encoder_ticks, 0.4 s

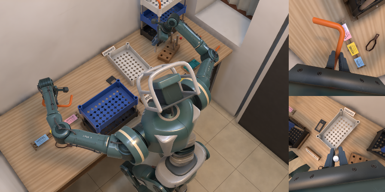R joints 58 64 -27 96 90 -97 -22, 494 -357 970, 33 36 -87, 74 -67 1, 13. L joints 92 38 -91 60 92 -90 -111, 591 310 852, -1 -1 -100, -73 68 0, 13. Torso joints 276. Base. Camera -396 547 2317, 40 -37 -84, -67 -74 1
2704,2774,1739,3143,3074,947,1793,13,3091,2481,1007,2730,3094,1019,782,13,276,0,0,2048

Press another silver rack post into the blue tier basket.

2748,2699,1717,3283,3089,913,1930,0,3091,2481,1007,2730,3094,1019,782,0,276,0,0,2048
